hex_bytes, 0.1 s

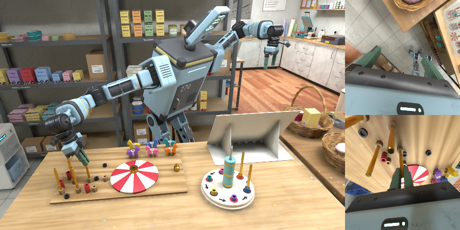R -397 601 788, 34 94 3, -7 -1 100, 9. L 622 347 1431, 0 100 0, -69 0 -72, 110. Base. Camera 727, -1 44 90, 100 2 0

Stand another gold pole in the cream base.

7CE806782800800800FFF800800800800800800000800800800
